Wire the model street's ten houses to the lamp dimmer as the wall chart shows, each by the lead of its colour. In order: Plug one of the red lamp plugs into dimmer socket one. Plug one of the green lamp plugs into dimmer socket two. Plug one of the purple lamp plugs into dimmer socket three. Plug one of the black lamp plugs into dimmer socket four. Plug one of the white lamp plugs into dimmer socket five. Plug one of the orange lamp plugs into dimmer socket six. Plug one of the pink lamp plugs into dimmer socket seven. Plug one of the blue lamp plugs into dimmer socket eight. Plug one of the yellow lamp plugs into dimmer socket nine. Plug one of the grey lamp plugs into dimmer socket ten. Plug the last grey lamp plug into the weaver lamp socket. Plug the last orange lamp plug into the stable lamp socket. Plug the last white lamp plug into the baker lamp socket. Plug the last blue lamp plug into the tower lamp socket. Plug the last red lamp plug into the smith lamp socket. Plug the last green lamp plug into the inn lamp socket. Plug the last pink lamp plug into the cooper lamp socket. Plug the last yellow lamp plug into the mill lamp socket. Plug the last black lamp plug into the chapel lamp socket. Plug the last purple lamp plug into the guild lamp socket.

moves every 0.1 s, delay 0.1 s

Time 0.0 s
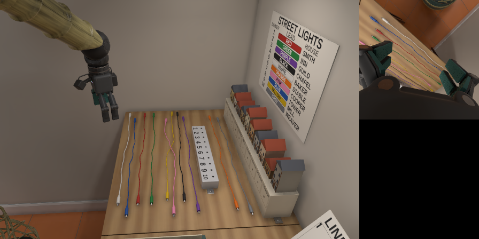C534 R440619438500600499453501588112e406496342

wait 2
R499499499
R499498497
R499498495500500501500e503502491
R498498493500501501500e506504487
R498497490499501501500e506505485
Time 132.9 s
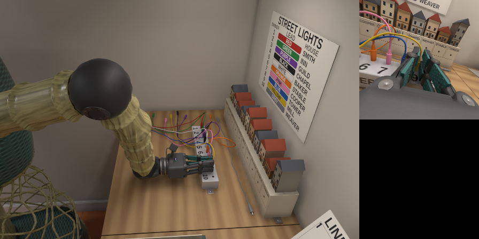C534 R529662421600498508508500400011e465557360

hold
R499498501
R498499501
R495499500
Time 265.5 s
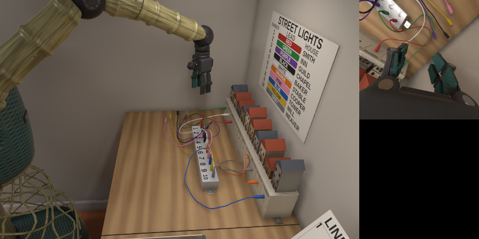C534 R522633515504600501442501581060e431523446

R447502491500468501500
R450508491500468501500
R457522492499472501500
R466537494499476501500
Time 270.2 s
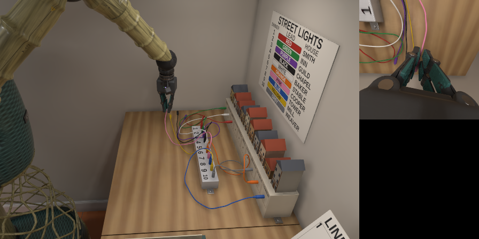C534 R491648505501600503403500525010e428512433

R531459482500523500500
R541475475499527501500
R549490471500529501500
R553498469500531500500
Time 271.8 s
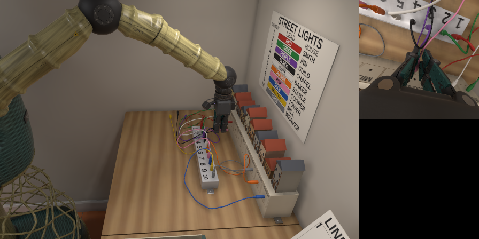C534 R546659471503600500493500600010e449537435

hold
hold
hold
hold
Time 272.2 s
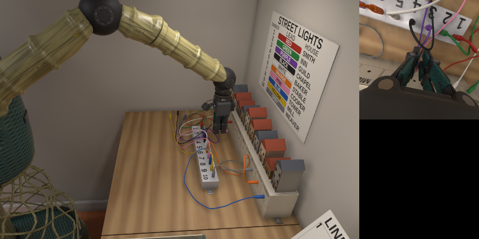C534 R546659471503600500493500600010e449537435

hold
R502500501
R504500502
R505500502
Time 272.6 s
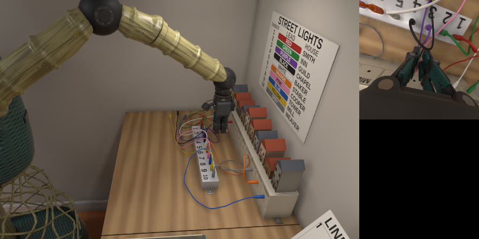C534 R546659472503600500492500600010e449538435

R505500502
R505500502
R505500502
R505500503
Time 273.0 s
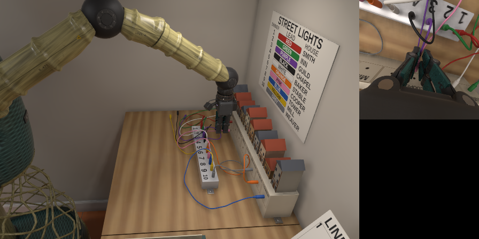C534 R549659472503600500492500600010e450540435

R505500503
R505500502
R505500502
R506500501
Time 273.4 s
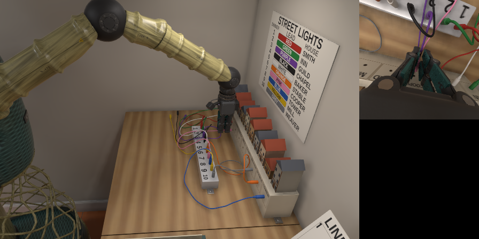C534 R551660473503600500492500600010e452543436

R506499501
R505499501
R506500500
R507500500
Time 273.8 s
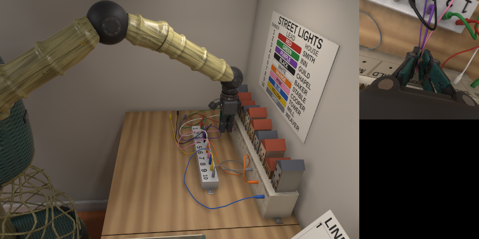C534 R553659474502600500492500600010e453545436

R508500500
R509500501
R509500501
hold
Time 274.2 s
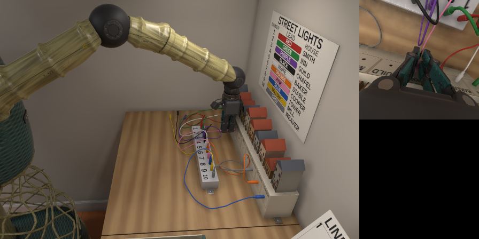C534 R555659474502600500492500600010e454547435

hold
R502500500
R500500500500500498510
R500500501500500499500
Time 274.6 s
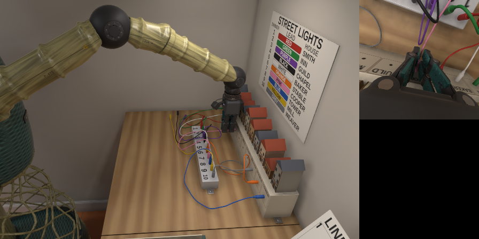C534 R555659474502600500492500600010e454546436

hold
R499500500
R499499500
R498494500
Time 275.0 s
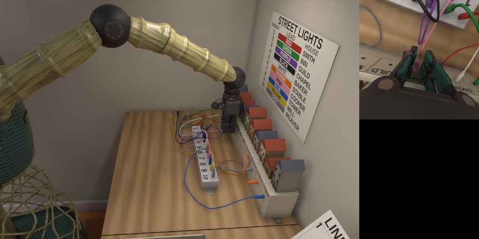C534 R555660474503600500492500600020e453546436

R496488500
R492474500
R488461501500498500500
R483451505500493500500
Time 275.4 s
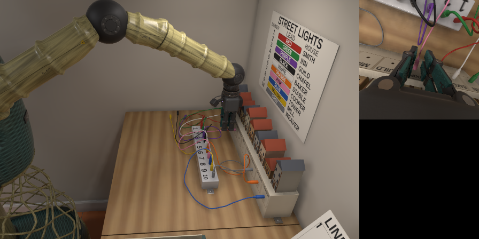C534 R553652474503600500492500600020e449538435

R478450510500488500540
R469463519500479500500
R460478528500472500500
R455491534500468501500
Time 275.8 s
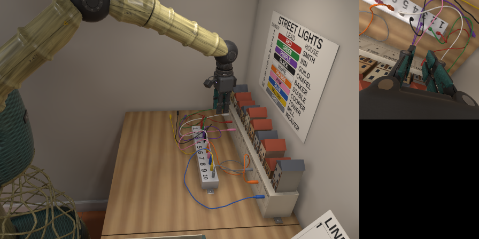C534 R541634480504600501468500595051e439524433

R452497536500466501500
R451499536500465500500
R451499536500465500500
R451500537500466501500
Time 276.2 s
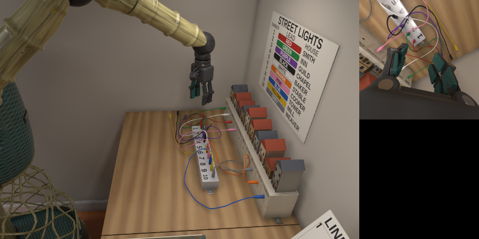C534 R521632496503600502426501567060e432516434

R453504535500467501500
R460517530500469501500
R466531526501472501500
R473550520501476501500
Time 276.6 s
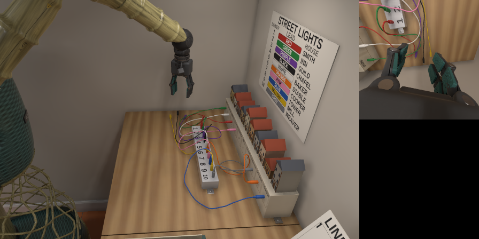C534 R502637510501600502403501524060e431516436

R480562516500480500500
R485562512500484500500
R489553509501489500500
R494536504501494500500
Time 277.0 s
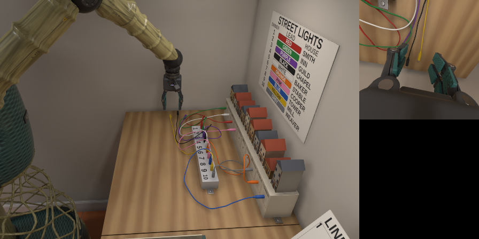C534 R494662517500600502400500496060e438528443

R498522500
R500509500
R499503500
hold
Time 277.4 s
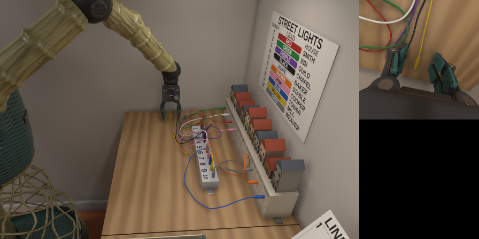C534 R493671518500600502400500492060e440532444

hold
R500500500500500500460
R500502500500499500460
R500504500500498500460
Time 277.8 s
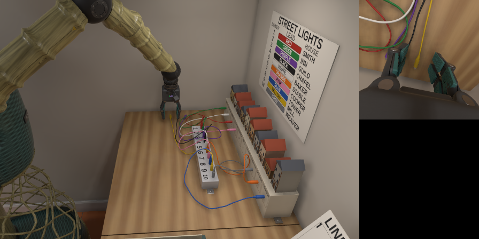C534 R492671517500600502400500492041e440532444

R500505500500498500476
R500505500
R500505501
R500506501
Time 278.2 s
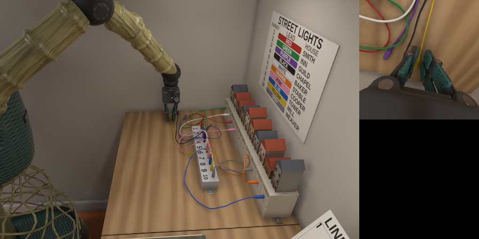C534 R493674518499600502401500490018e441534445

R500506500
R500505500
R500505500
R500506500
